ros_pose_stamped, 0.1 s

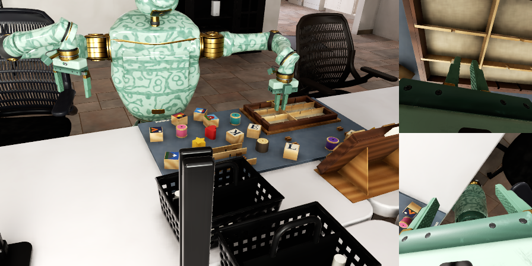R 397 -303 195, 1 -1 -100, -51 -86 0, 110. L 350 503 72, 0 0 -100, -11 99 0, 20. Base. Camera 1599 -49 681, -86 15 -49, 15 99 3
right_pose: {position: {x: 0.3965, y: -0.3033, z: 0.1953}, orientation: {x: 0.964, y: -0.266, z: 0.005, w: 0.002}}
right_gripper: {position: 0.1100}
left_pose: {position: {x: 0.3500, y: 0.5027, z: 0.0725}, orientation: {x: -0.057, y: 0.998, z: 0.000, w: 0.002}}
left_gripper: {position: 0.0201}
base: {forward: 0.0000, left: 0.0000, turn_left: 0.000}

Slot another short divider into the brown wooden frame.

right_pose: {position: {x: 0.3969, y: -0.3035, z: 0.1949}, orientation: {x: 0.964, y: -0.266, z: 0.004, w: 0.002}}
left_pose: {position: {x: 0.3886, y: 0.4592, z: 0.0770}, orientation: {x: 0.038, y: 0.999, z: 0.000, w: 0.002}}
base: {forward: 0.0001, left: -0.0002, turn_left: 0.000}
